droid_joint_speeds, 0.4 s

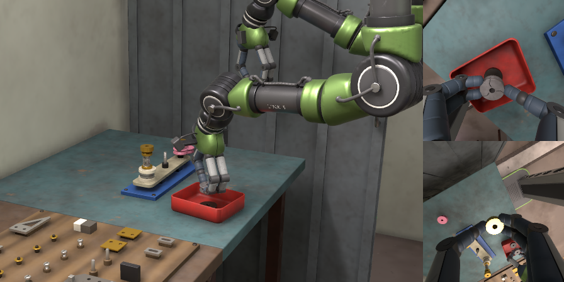R joints -3 -10 125 -13 -87 -157, 408 -219 221, -16 7 -98, -91 38 17, 18, tips 0 -18 143, 12 17 145, -12 18 145. L joints -15 -15 98 24 -49 141, 400 99 47, 0 0 -100, 72 -69 0, 30, tips 0 24 129, 12 -23 130, -12 -24 130. Torso joints 829. Base. Camera -99 1277 560, 37 -88 -30, -92 -39 2

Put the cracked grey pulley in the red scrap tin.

[0.00, 0.00, 0.00, 0.00, 0.00, 0.00, 0.97, 0.000, 0.000, 0.000, 0.000, 0.000, 0.000, 0.000, 0.000, 0.000, -0.01, 0.05, -0.25, 0.07, 0.18, -0.10, 0.88, 0.000, 0.008, 0.004, 0.000, -0.006, 0.002, 0.000, -0.007, 0.002, 0.000, 0.000, 0.000, 0.000]
